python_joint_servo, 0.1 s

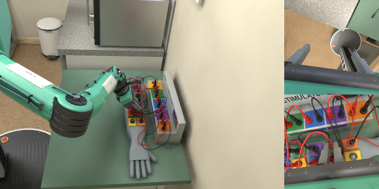R joints 84 50 -109 110 38 -65 90, 640 -270 103, 59 -12 -80, -19 -98 1, 11. L joints 117 78 -79 137 -57 110 -114, 320 328 412, 0 0 -100, 0 -100 0, 110. Torso joints 675. Camera 332 -1048 931, 28 69 -67, 95 -29 10
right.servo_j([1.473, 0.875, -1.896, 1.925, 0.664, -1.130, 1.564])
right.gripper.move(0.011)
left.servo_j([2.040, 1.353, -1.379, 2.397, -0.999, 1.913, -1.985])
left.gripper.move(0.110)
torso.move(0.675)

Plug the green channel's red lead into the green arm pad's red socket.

right.servo_j([1.446, 0.867, -1.900, 1.909, 0.639, -1.117, 1.576])
right.gripper.move(0.000)
left.servo_j([2.039, 1.350, -1.380, 2.394, -1.000, 1.913, -1.985])
